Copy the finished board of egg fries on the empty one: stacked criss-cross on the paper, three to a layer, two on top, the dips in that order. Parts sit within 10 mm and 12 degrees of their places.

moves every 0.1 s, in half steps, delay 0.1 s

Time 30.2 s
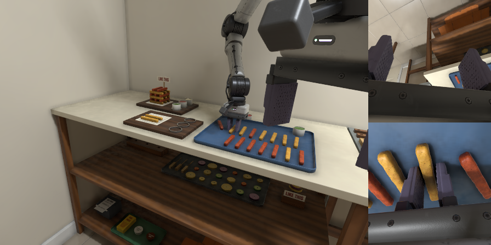C521 R556585460500600500413500549021e559482519 L538524302500600500456500590094e617486282

R500500500500498500497
hold
R500500500500500500497
hold
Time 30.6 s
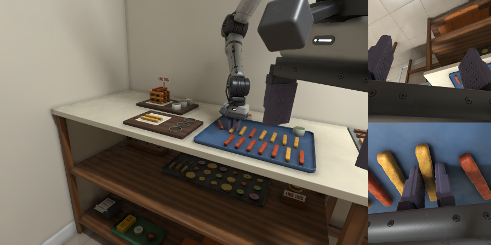C521 R556585460500600500412500548015e558482518 L538524302500600500456500590094e617486282

R500500500500500500497
hold
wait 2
R498480500500500500497
R494460503500496500500
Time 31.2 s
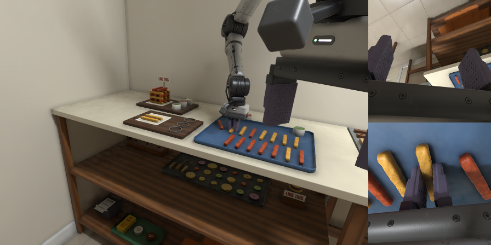C521 R556585460500600500412500548013e558482519 L538524302500600500456500590094e617486282

R475454511500484500500
R452460517500470500500
R432474521500462500500
R426488524500460500500
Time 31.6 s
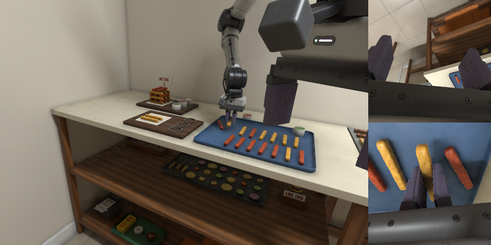C521 R551577461500600500407500538013e553476522 L538524302500600500456500590094e617486282

R426496524500462500500
R426498524500462500500
R426498526500462500500
R426498526500462500500
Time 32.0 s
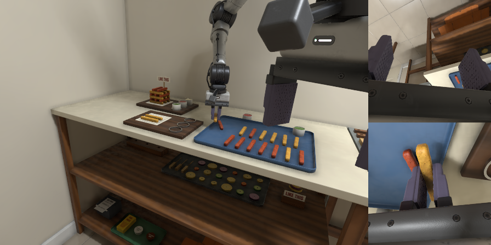C521 R536575466500600500400500510013e543470522 L538524302500600500456500590094e617486282

R426498526500462500500
R426498524500462500500
R426498524500460500500
R428498524500460500500
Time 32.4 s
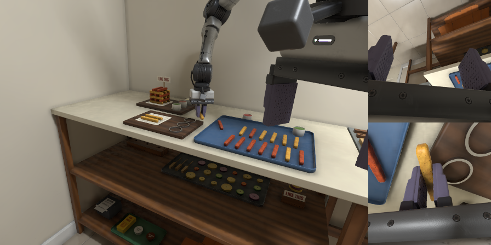C521 R520575472500600500402500482013e537465521 L538524302500600500456500590094e617486282

R426498526500462500500
R426498526500462500500
R426498524500460500500
R426500524500460500500
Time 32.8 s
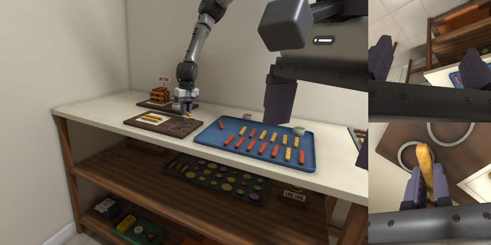C521 R504574477500600500411500455013e531463519 L538524302500600500456500590094e617486282

R426502524500462502500
R426502524500462502500
R426502526500460500500
R428502526500460500500
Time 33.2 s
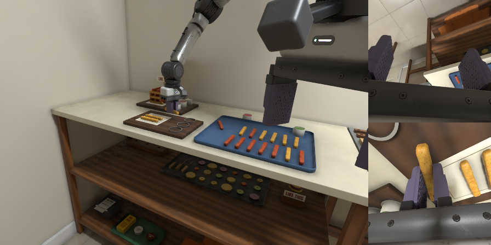C521 R488575483500600500427500432013e526464515 L538524302500600500456500590094e617486282

R438502521500460500500
R451502515500464500500
R473500509502476502500
hold
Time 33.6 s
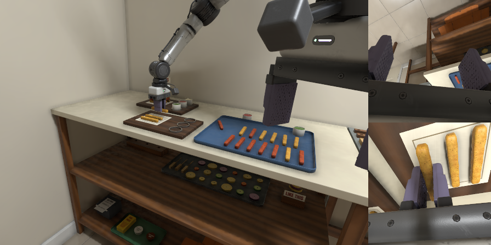C521 R475575487501600499449500414013e523466509 L538524302500600500456500590094e617486282

hold
hold
R502522500
R502542500
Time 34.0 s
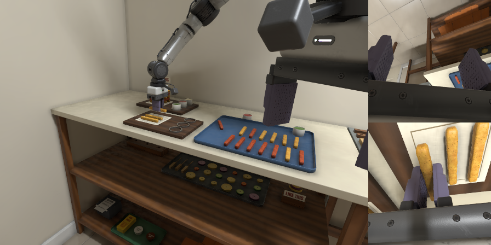C521 R474575487500600500453500412013e522467509 L538524302500600500456500590094e617486282

R504540498
R500522500500500500511
hold
hold
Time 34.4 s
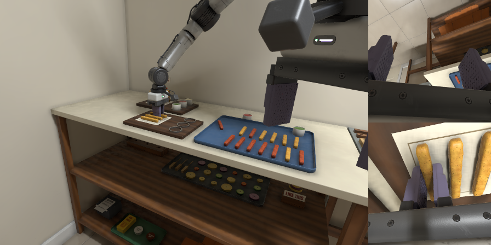C521 R474582487500600500453500412013e523472504 L538524302500600500456500590094e617486282

hold
hold
hold
R502482498
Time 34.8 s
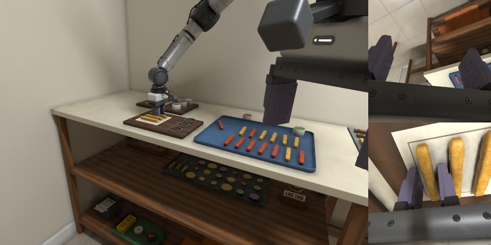C521 R474582487500600500453500412024e523472504 L538524302500600500456500590094e617486282

R508464497500504500500
R532458495500516500500
R561464485500528500500e509454547
R582482479500536498500
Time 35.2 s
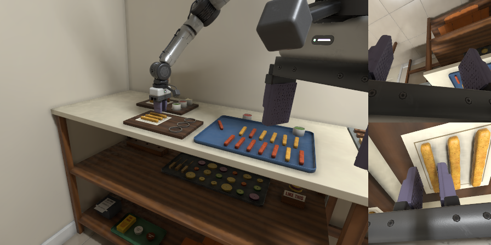C521 R478575486500600501446500416024e523467509 L538524302500600500456500590094e617486282

R586496477498538498500
R592504476498538500500
R592504476500536500500
R590504474500536500500
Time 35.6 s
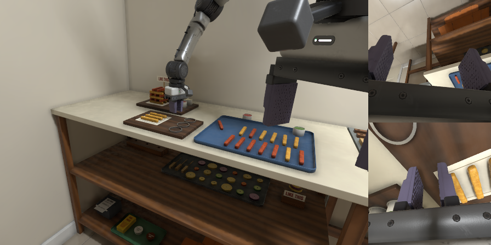C521 R497574481500600500425500433024e528461517 L538524302500600500456500590094e617486282

R588504474500538500500
R590504476500538498500
R590504476500538498500
R588502476500536500500
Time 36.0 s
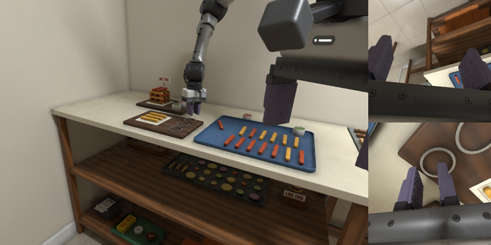C521 R516575476500600500410500456024e533462521 L538524302500600500456500590094e617486282

R590504476500536500500
R588504476500538500500
R584504477500538500500
R571502482500536500500
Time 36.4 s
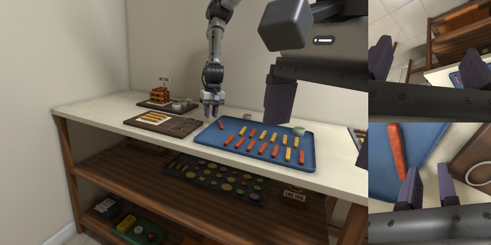C521 R535575471500600500402500482024e540466523 L538524302500600500456500590094e617486282

R551502486500534500500
R525500493500522500500
R508500497
hold
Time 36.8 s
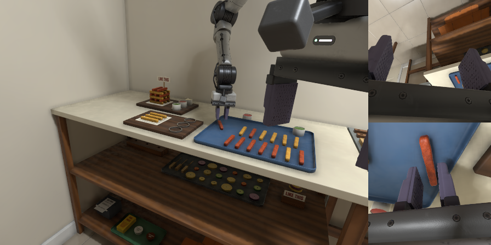C521 R544576469500600500400500501024e546469524 L538524302500600500456500590094e617486282

hold
R500532500
R502558500500500500497
R504550498
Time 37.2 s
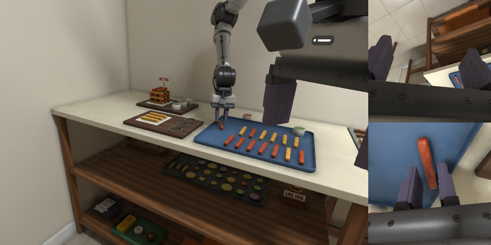C521 R544580469500600500400500501024e547471523 L538524302500600500456500590094e617486282

R500526500
hold
R500502500
hold
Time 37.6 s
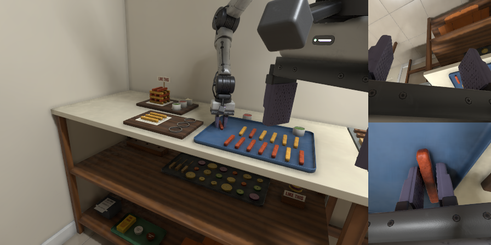C521 R544585469500600500400500501021e548476520 L538524302500600500456500590094e617486282

R500500500500500500497
hold
R500500500500500500497
hold
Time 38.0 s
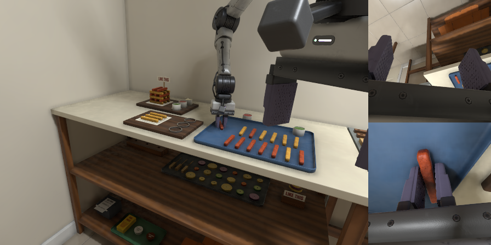C521 R544585469500600500400500501015e548476520 L538524302500600500456500590094e617486282

R500500500500500500497
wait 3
R500500500500500500497
hold
hold
R500480500
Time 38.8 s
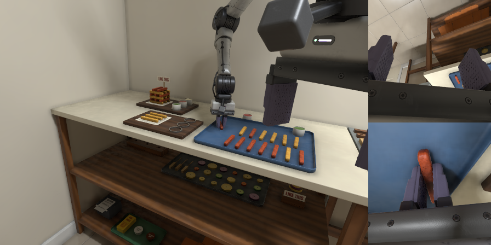C521 R544585469500600500400500501013e548476520 L538524302500600500456500590094e617486282

R494460501
R463452508500506500500
R431458513500514500500
R405472516500516500500
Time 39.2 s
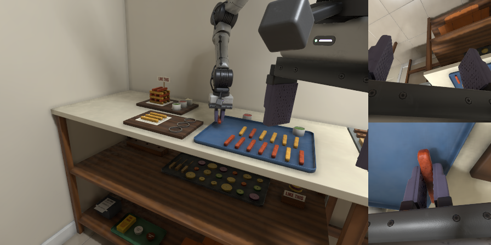C521 R540578470500600500400500504013e546471523 L538524302500600500456500590094e617486282

R395486517500516500500
R393494516500516500500
R391494518500516500500
R391494518500516500500
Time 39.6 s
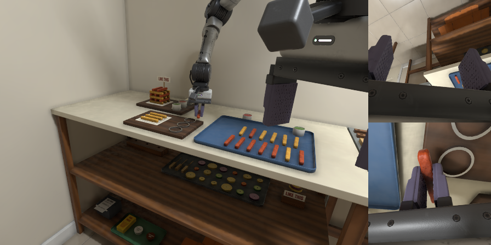C521 R518575473500600500401500516013e539466522 L538524302500600500456500590094e617486282

R391494518500516500500
R393494518500516500500
R393494518500516500500
R393494518500516500500
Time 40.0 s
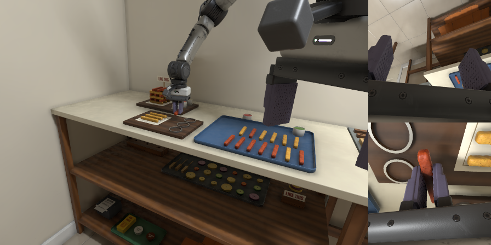C521 R494573477500600500404500528013e533466518 L538524302500600500456500590094e617486282

R393496518500516502500
R395494517500516502500
R401494517500516500500
R421496513500518500500
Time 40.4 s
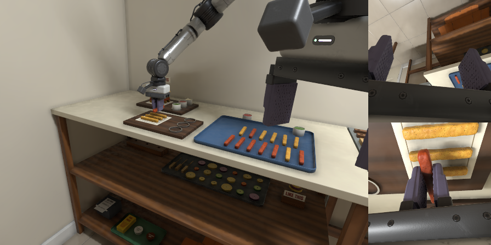C521 R472572481500600500408500539013e527470510 L538524302500600500456500590094e617486282

R447498508502516500500
R472500505502510502500
hold
R500500502
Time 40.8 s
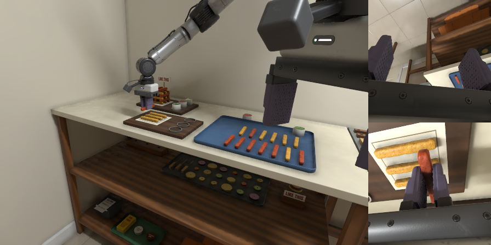C521 R462572482500600500412500548013e522474501 L538524302500600500456500590094e617486282

hold
R500502500
R500520500
R500538500
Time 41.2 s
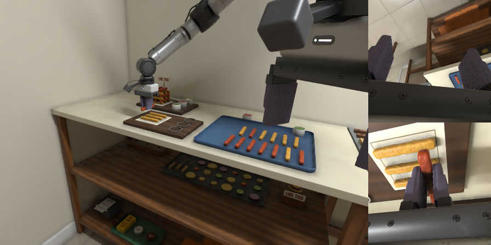C521 R462572483500600500412500548013e522474501 L538524302500600500456500590094e617486282

R502536498
R500520500500498500511
R498508502
R500502500500500500500
